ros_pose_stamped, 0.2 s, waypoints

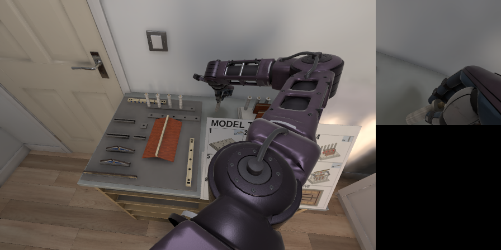R 282 -600 131, -3 3 -100, -6 -100 -2, 9, tips 13 28 105, 20 50 105, 5 49 105, -8 34 53, -18 33 48. Base. Head -56 50. Camera 92 -68 612, 36 -53 -77, -83 -56 0
pose: {position: {x: 0.2815, y: -0.6000, z: 0.1308}, orientation: {x: -0.999, y: 0.030, z: 0.017, w: 0.013}}
gripper: {position: 0.0089}
thumb: {thumb_x: 0.0126, thumb_y: 0.0281, thumb_z: 0.1047}
index: {index_x: 0.0199, index_y: 0.0497, index_z: 0.1055}
middle: {middle_x: 0.0054, middle_y: 0.0495, middle_z: 0.1054}
ring: {ring_x: -0.0079, ring_y: 0.0340, ring_z: 0.0530}
little: {little_x: -0.0182, little_y: 0.0334, little_z: 0.0483}
base: {forward: 0.0000, left: 0.0000, turn_left: 0.000}
head: {pan: -0.981, tilt: 0.877}

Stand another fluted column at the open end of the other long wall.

pose: {position: {x: 0.2160, y: -0.6128, z: 0.1256}, orientation: {x: -0.984, y: 0.180, z: 0.018, w: 0.005}}
gripper: {position: 0.0000}
thumb: {thumb_x: 0.0128, thumb_y: 0.0317, thumb_z: 0.1048}
index: {index_x: 0.0195, index_y: 0.0478, index_z: 0.1049}
middle: {middle_x: 0.0053, middle_y: 0.0474, middle_z: 0.1051}
ring: {ring_x: -0.0080, ring_y: 0.0340, ring_z: 0.0542}
little: {little_x: -0.0181, little_y: 0.0335, little_z: 0.0483}
base: {forward: -0.0003, left: -0.0002, turn_left: 0.000}
head: {pan: -0.978, tilt: 0.876}
